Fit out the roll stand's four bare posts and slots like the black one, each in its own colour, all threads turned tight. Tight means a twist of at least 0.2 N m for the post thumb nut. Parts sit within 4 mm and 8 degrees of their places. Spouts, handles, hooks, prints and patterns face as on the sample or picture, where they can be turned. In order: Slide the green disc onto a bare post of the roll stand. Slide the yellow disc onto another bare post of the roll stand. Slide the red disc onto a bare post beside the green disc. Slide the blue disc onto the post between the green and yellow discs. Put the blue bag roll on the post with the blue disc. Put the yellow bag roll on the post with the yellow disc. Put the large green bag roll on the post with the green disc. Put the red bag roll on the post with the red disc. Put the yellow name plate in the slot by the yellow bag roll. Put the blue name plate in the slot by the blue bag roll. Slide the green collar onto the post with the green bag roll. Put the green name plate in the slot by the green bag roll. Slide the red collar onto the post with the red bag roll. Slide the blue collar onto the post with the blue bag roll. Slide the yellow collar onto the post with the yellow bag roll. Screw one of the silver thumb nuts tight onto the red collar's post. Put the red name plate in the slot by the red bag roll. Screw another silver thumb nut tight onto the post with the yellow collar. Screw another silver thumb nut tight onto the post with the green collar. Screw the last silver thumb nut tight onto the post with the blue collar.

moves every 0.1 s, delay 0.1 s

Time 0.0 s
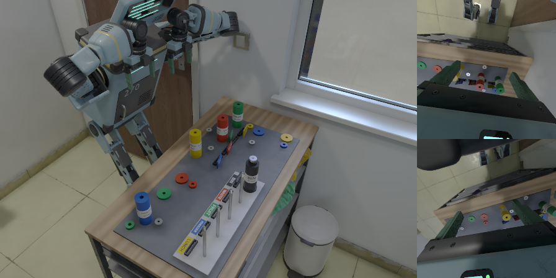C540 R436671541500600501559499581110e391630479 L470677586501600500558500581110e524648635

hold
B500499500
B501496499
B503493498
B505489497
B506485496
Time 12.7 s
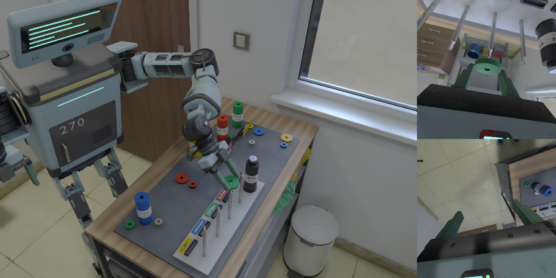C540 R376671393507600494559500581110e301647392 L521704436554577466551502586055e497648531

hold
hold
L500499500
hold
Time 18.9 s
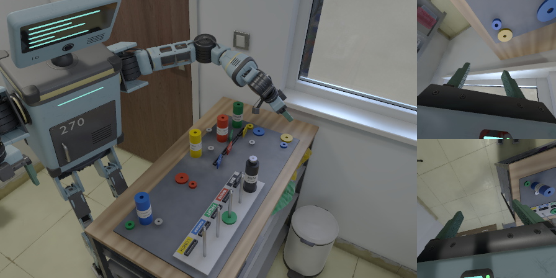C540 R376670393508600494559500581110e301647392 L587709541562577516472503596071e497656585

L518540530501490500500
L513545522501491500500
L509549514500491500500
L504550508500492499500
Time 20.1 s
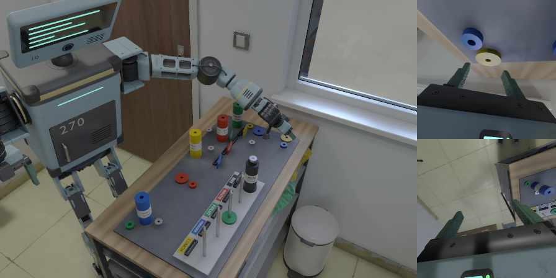C540 R376671393507600494559500581110e301647392 L595747554556577531449502586071e501672568

L501506499
L501511499
L500512499
L500510499
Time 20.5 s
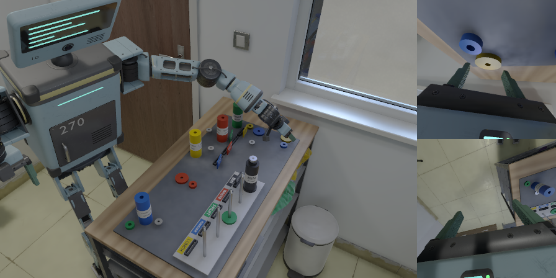C540 R376671393507600495559500581110e301647392 L595751554555577531449502586071e501674566

L500506500
L500503500
hold
hold
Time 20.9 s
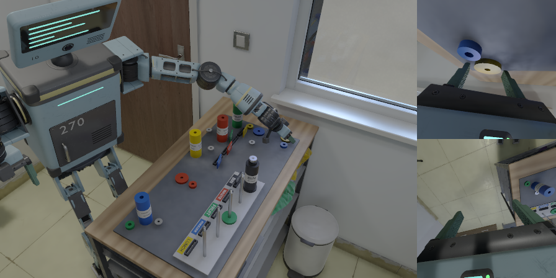C540 R376671393507600494559500581110e301647392 L595753554556577531449502586071e501676565

L500500500500500500477
hold
hold
hold
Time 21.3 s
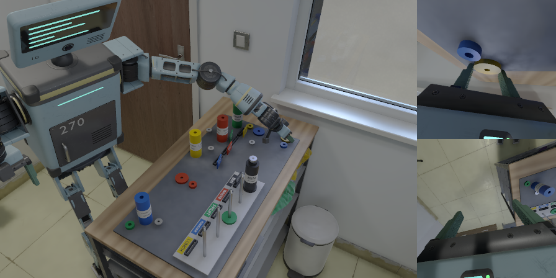C540 R376671393507600494559500581110e301647392 L595753554556577531449502586055e501676565

L500498500
L500490500500501500500
L500479500500502500490
L501466500500504500500
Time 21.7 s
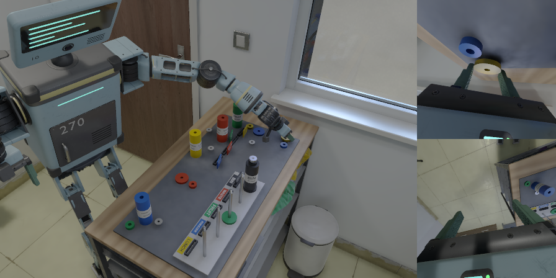C540 R376671393507600495559500581110e301647392 L595748554556577530451502587055e501673568

L500457498500507500500
L498451496499508500500e497472528
L496449493500508500500e495473525
L493451486500509500500e494479521
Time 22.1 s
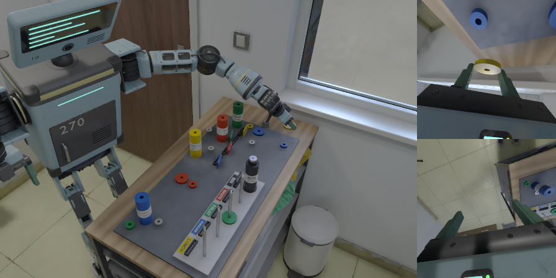C540 R376671393507600495559500581110e301647392 L595727552560577523461503592055e499662580

L489454479500510500500
L484460472500510500500
L480469466500510501500
L477476460500510500500
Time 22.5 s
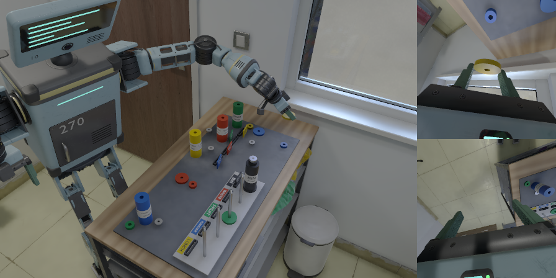C540 R376671393507600495559500581110e301647392 L589710542563577515474503597055e497657585

L475484457500510500500e502491495
L473492455500509500500
L472496454500508500500
L472499454500507500500
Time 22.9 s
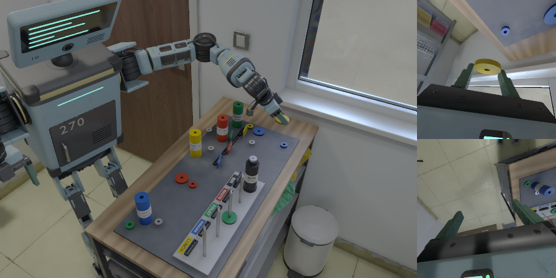C540 R376671393507600494559500581110e301647392 L576704521564576505490502599055e498653583

L473500454500508501500
L473500454500508501500e505493478
L472499454500508500500e504492478
L471499454500508500500e504494476
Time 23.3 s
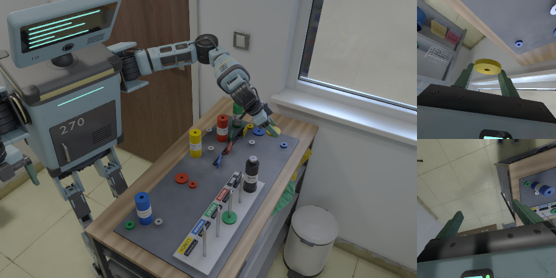C540 R376671393507600494559500581110e301647392 L563703501564576497502502600055e500651574

L472500454500507500500e503495474
L472500455500507500500e503496471
L472499454499508500500e502496470
L472500454500508501500e501497468
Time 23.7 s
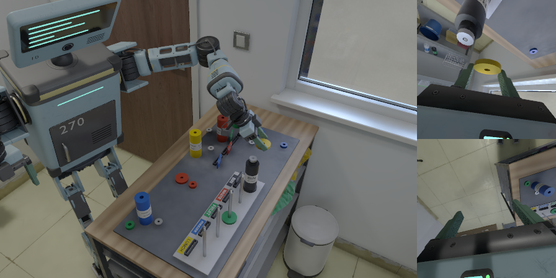C540 R376671393507600495559500581110e301647392 L550704481564577490513502599055e501649562

L472498454500508500500e499495467
L472500455500508500500e498497467
L472499455500508500500e496498466
L472499454500508500500e494498465
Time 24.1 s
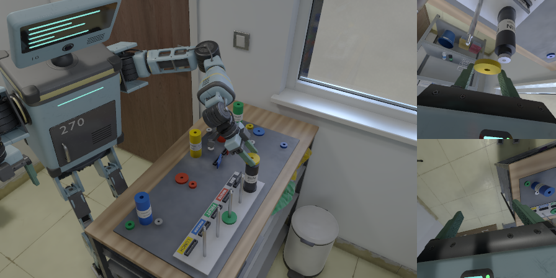C540 R376671393507600495559500581110e301647392 L538703461562577483525501597055e500648547

L472499454499508500500e493498464
L472501455500507500500e491500464
L472499455500508500500e489500463
L471497454499508500500
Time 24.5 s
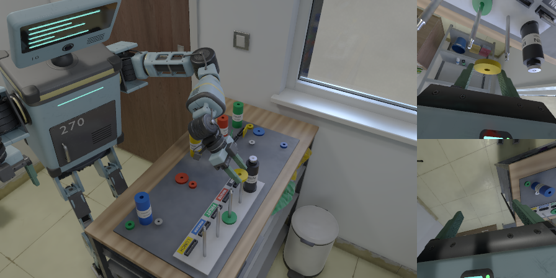C540 R376671393507600494559500581110e301647392 L527703443560577477535501594055e498647534

L471501455500508500500
L472499454500508500500
L472498454499508500500e480502463
L471500455499508500500e478502463
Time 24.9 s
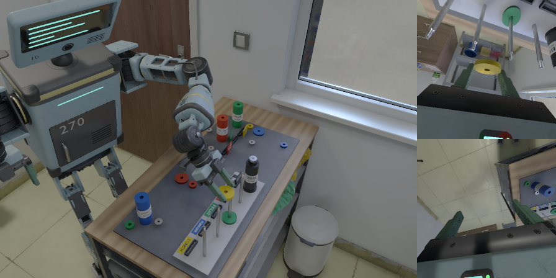C540 R376671393507600494559500581110e301647392 L514703423556577470546502589055e491649518

L471499455500508500500e475505464
L473502458500507500500e474509466
L477503462499506499500e475509470
L484510475500505499500
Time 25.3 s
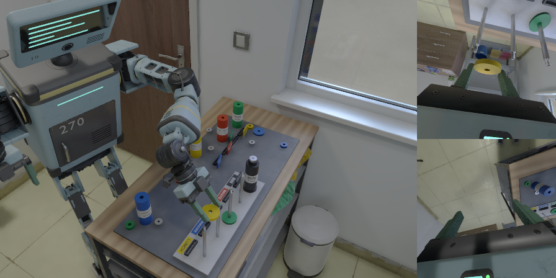C540 R376671393507600494559500581110e301647392 L500704402552577463556502583055e477652499

L493512489500504500500
L499506497
hold
hold
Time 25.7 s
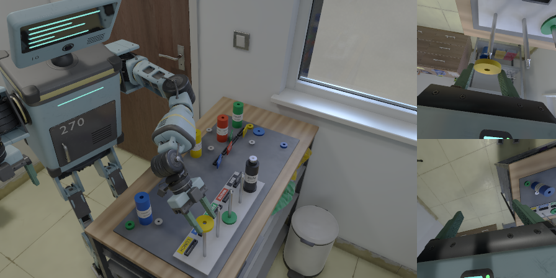C540 R376670393507600494559500581110e301647392 L498707399550577461559502581055e476654497

hold
L499507500
L499512501
L499515501
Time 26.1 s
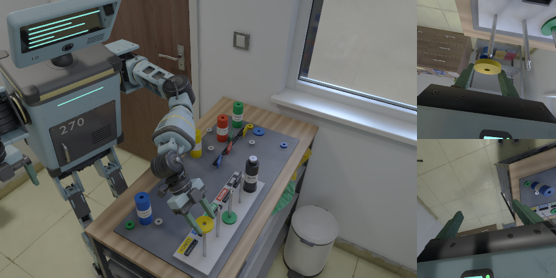C540 R376671393507600495559500581110e301647392 L498709399550577461559502581055e476655497

L500514500
L500515500
L500518500
L500527500
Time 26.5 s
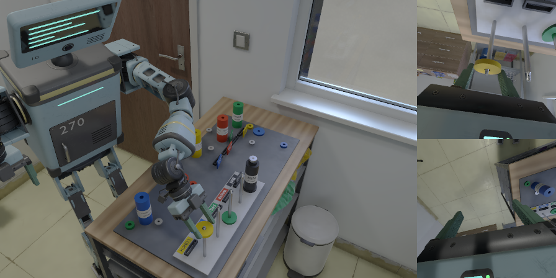C540 R376671393507600494559500581110e301647392 L498717399550577461559502581055e476660496

L500535500e495517495
L500540500e493519495
L500540500
L499540500
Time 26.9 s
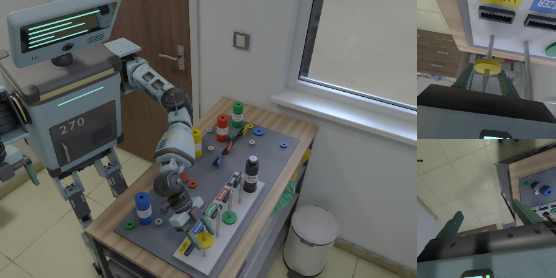C540 R376671393507600494559500581110e301647392 L498733399550577461559502581055e473669494

L500537500
L500530500
L500522500
L500515500
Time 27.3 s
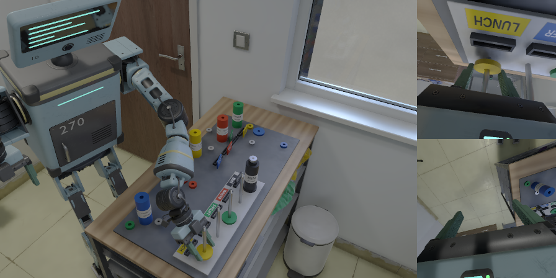C540 R376671393507600494559500581110e301647392 L498747398550577461559502581055e469678493

L500511500
hold
L500501500
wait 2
L500501500500500500512
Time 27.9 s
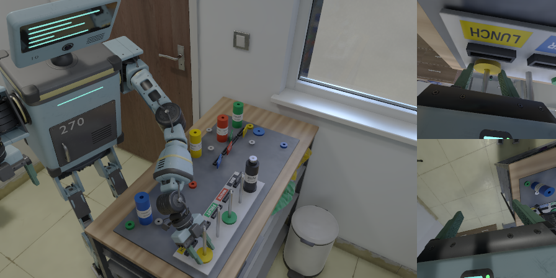C540 R376671393507600494559500581110e301647392 L498750398551577461559502581055e467680492

hold
hold
hold
L498496502
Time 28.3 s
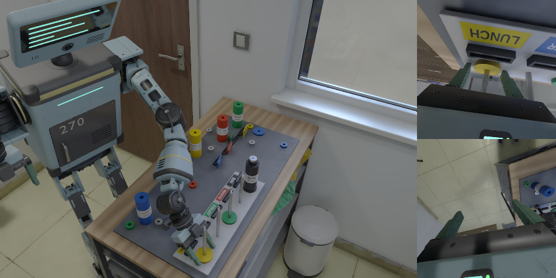C540 R376671393507600495559500581110e301647392 L498750399550577461559502581067e467680492

L493490505e511486504
L493479506500499500500
L495468505500497500500
L498460508500494500504
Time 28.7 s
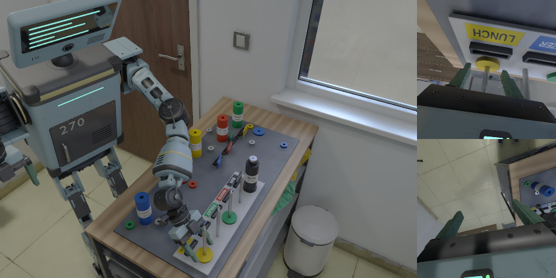C540 R376671393507600495559500581110e301647392 L495745400551577461558502581067e471675494

L496458517500491500500e514469509
L493466530500490500500e519469516
L490481544501491500500e523477524
L489493552501492500500e524484527
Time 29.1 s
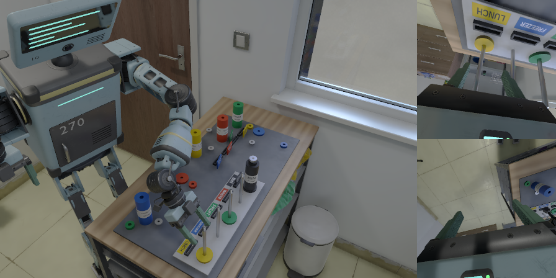C540 R376671393508600495559500581110e301647392 L493728408555577467549502587071e478663499

L488497553500492500500e521488527
L487500553500492501500e519492526
L487500553501492501500e516493525
L487502554501492500500e514496524
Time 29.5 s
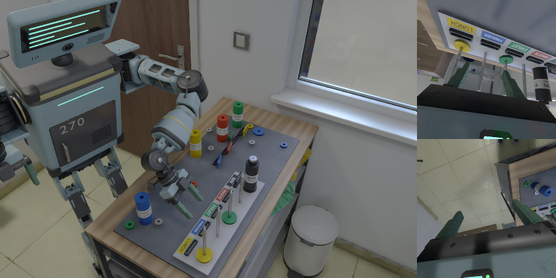C540 R376671393507600495559500581110e301647392 L488725434559577475537502593071e490656514

L488500553500492500500e513496523
L487501554501492500500e512498522
L487501554501492500500e510500521
L487500553500491500500e509500521
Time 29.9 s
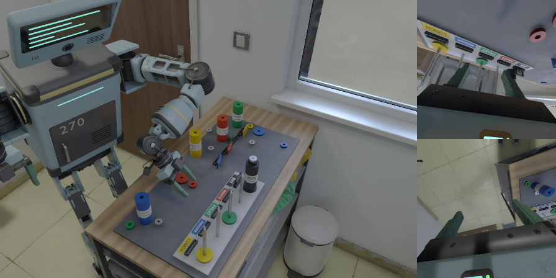C540 R376671393507600495559500581110e301647392 L482725457562576482526502597071e495655524

L487503554501491501500e508503520
L488511551501491501500e507509517
L489522547501490500500e505517511
L491533537501490500500e502525503
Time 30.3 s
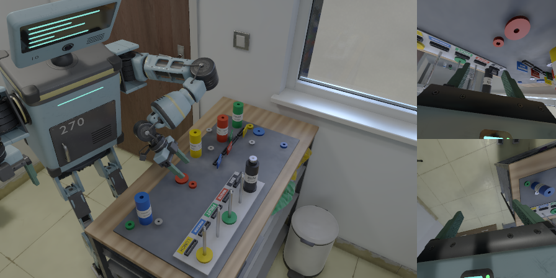C540 R376671393508600495559500581110e301647392 L477728480564576490513502599071e498658532

L494540522501491500500e499529496
L497538511500493500500e497527493
L499528504500496500500
L499516501
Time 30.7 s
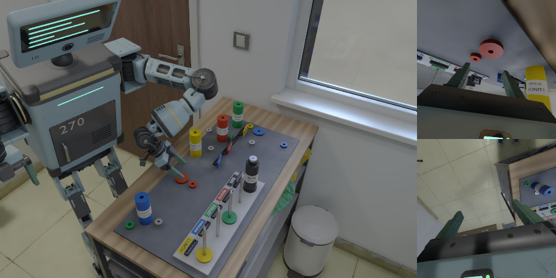C540 R376671393507600495559500581110e301647392 L475744488565576498501502600071e497670530

L500506500
hold
hold
hold
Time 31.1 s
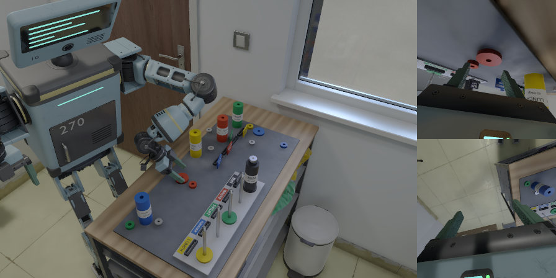C540 R376671393507600494559500581110e301647392 L475747489564576498500502600071e497671529

L500506500
L500511500
L500512500
L500510500
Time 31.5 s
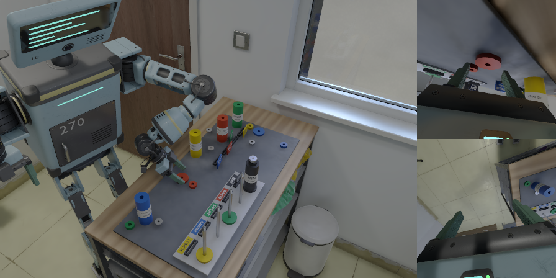C540 R376671393507600495559500581110e301647392 L475750488564577498500502600071e497673529

L500506500
L500502500
L500501500
L500501500500500500477
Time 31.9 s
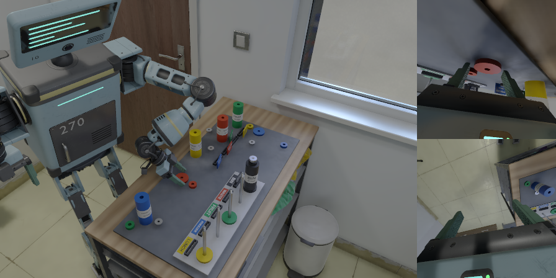C540 R376671393507600494559500581110e301647392 L475752488564577499500502600071e496674529

hold
hold
hold
L500498500
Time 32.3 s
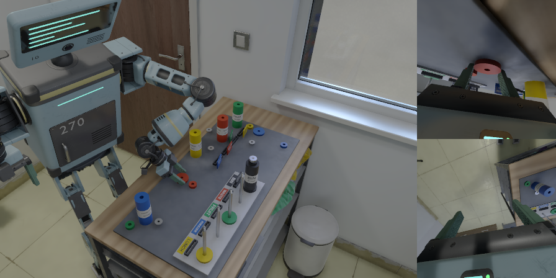C540 R376671393507600494559500581110e301647392 L475752488564577499500502600055e496674529

L501491499500501500492
L505483497500503500500e503484503
L514476492500504500500
L524471486500505500500
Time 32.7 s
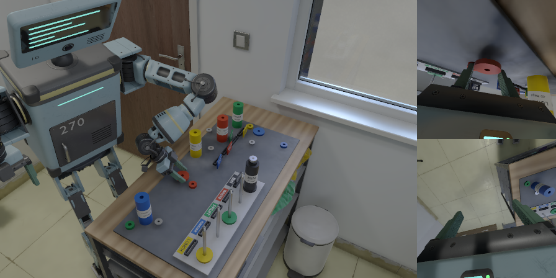C540 R376671393507600495559500581110e301647392 L478745487564576496504502600054e498668531

L530469482500506500500
L533469481500507500500e505471520
L534469481500508500500e504472520
L534469480500508500500e503476520
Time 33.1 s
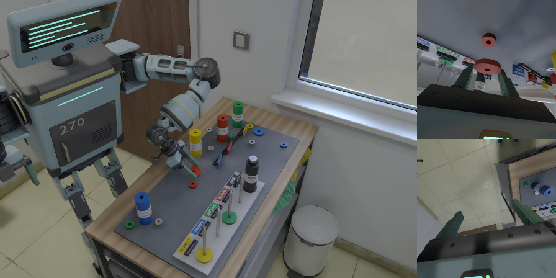C540 R376671393508600494559500581110e301647392 L492731479564576489515502599054e500656540

L534470480500508500500e501481518
L534468480499508500500e500481517
L534469481500508500500
L534470481500507500500
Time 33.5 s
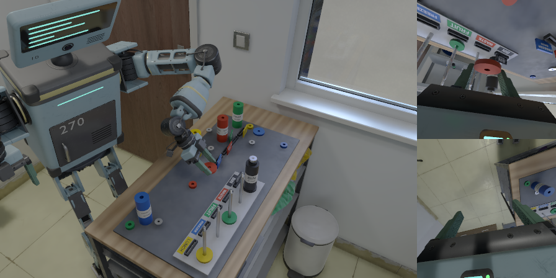C540 R376671393507600495559500581110e301647392 L507718470561577482527501596054e500648547

L534468480500507499500
L534469480500508499500e498488505
L534470480500508500500e498489504
L533473480500508500500e498492500
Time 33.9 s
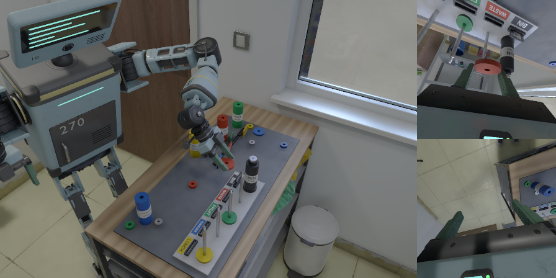C540 R376671393507600494559500581110e301647392 L522704461559577475538501593054e500643550

L529490482500510500500e500500498
L523508486500510500500e501506497
L513518492500507499500e502510498
L505514497499504499500
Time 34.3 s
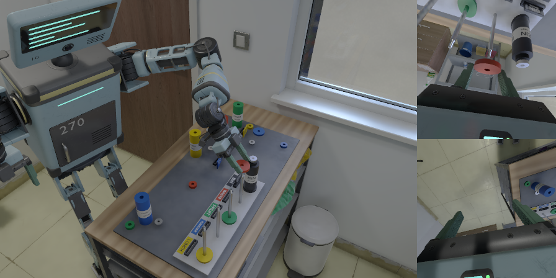C540 R376670393507600494559500581110e301647392 L532704455556576467549501587054e500644548

L499511500
L499502500
hold
hold
L500506501
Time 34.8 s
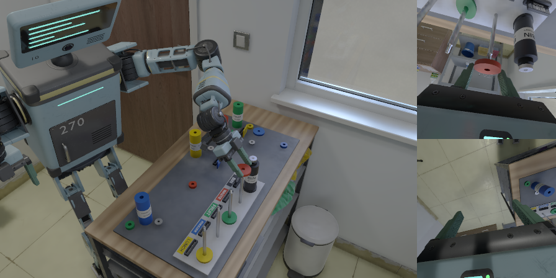C540 R376671393507600494559500581110e301647392 L532707455555576466550502586054e500646549

L500512501
L500515500
L500514499
L500516500
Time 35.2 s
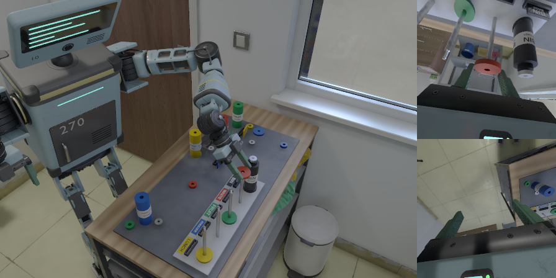C540 R376671393507600495559500581110e301647392 L532712455555576466550502586054e501649548

L500519501
L500527500e500509494
L501535500
L500539500
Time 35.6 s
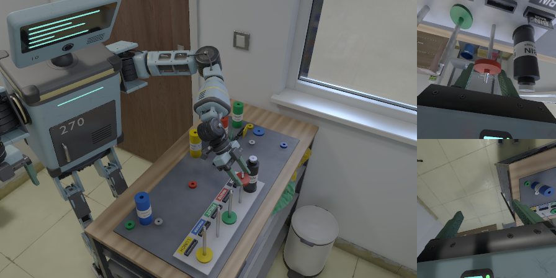C540 R376671393507600494559500581110e301647392 L532720455555576466550502586055e501652546

L499541500
L500539500500500500500
L500536500e499518490
L499529500e498513491
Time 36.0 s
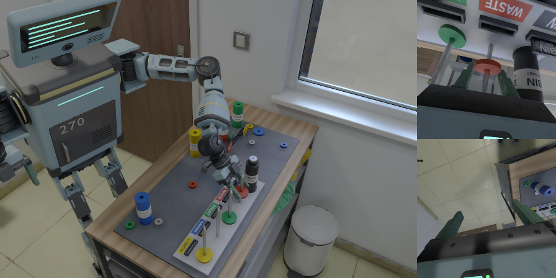C540 R376671393507600494559500581110e301647392 L532740454555577467550502587055e501663542

L499521501
L500514500
L500513501
L500505500
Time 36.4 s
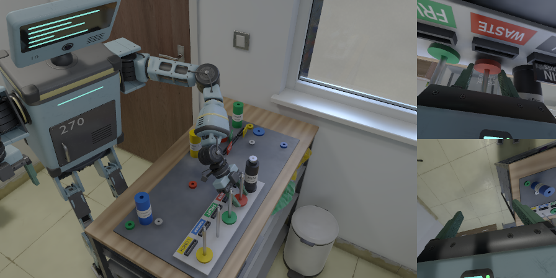C540 R376671393507600495559500581110e301647392 L532749454555576466550502587055e500668540

L500501500
hold
hold
L500501500501500500513
hold
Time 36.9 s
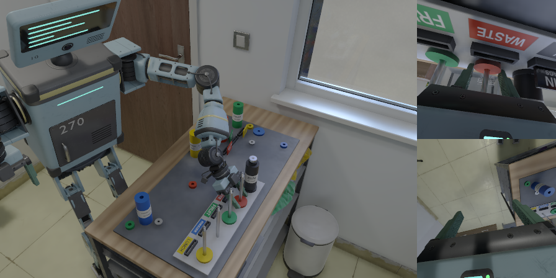C540 R376671393507600494559500581110e301647392 L532749454555576466550502587055e500668540

L500501500500500501500
hold
L500495500
L498487501
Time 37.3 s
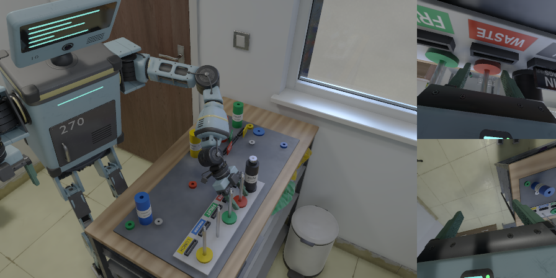C540 R376671393507600495559500581110e301647392 L532749454555577467550502587068e500668540

L497478502
L496474502e502483507
L497472502e502481507
L496472502
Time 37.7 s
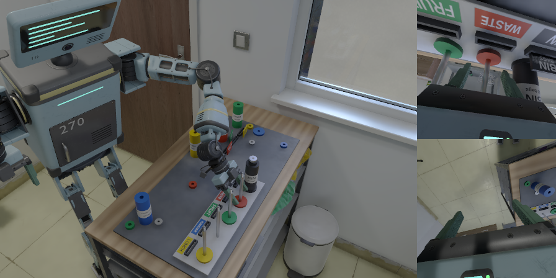C540 R376671393507600494559500581110e301647392 L531739455555577466550502587068e501661543

L496472503500499500500
L498470502500496500500
L499467502500492500504
L500460502500486500500e497479494
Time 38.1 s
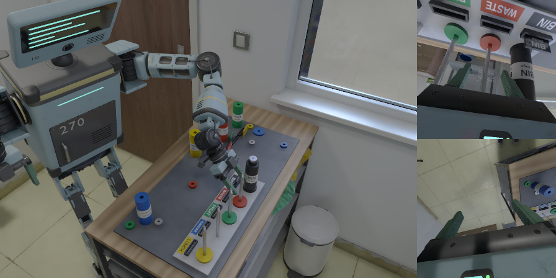C540 R376670393507600494559500581110e301647392 L529727457556577469546502589070e501655546

L502458505501483500500e496477491
L503460507501482500500e495479491
L504467511500481500500
L505471515500481500500
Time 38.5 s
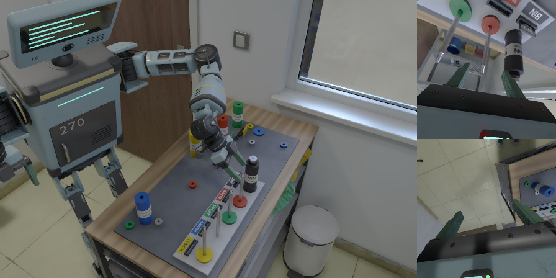C540 R376671393507600495559500581110e301647392 L530711459561577482526501596072e500647543

L506480520500482500500
L508485523500482500500
L509492528500481500500
L510498532500481500500e501497508
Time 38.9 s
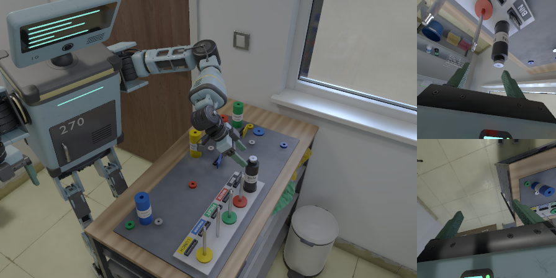C540 R376671393507600495559500581110e301647392 L533701469564577502495502600072e499643545

L511504535501482500500e501498511
L512510539501482500500
L513514542500482499500
L513519545500481500500
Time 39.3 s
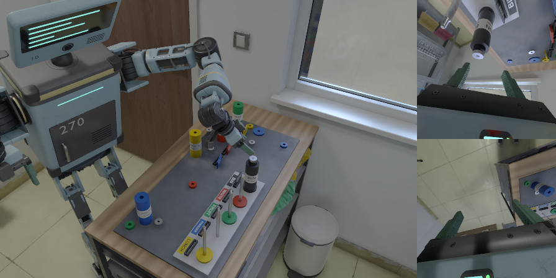C540 R376670393508600494559500581110e301647392 L537702482561577518470502595072e500643549

L513518544500481500500
L513518543500482500500e502508517
L512519544501482500500
L512518544500482500500
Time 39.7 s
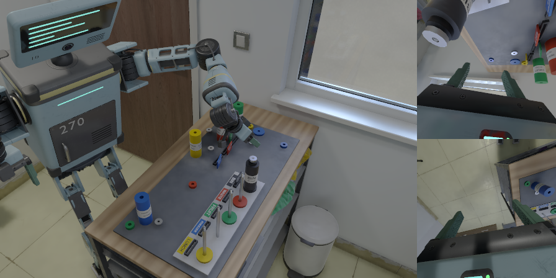C540 R376671393507600495559500581110e301647392 L544711504552577536442502581072e501649559

L512518544500482500500
L513518544500481500500
L512518543500481500500e500508513
L511518542500482500500
